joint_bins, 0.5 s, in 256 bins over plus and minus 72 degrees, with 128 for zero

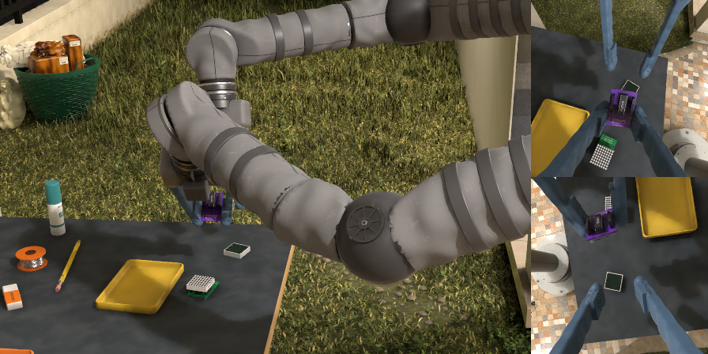R joints 78 31 -82 57 -108 98 -96, 651 -201 887, -9 35 -93, 100 1 -10, 42. L joints 59 3 -47 61 96 -93 -16, 646 -103 908, 5 -60 -80, -99 -10 1, 26. Camera 318 1088 1461, 18 -91 -37, -98 -19 -3

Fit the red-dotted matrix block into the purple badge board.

128 122 119 144 100 129 179 86 111 127 163 115 168 129 54 0
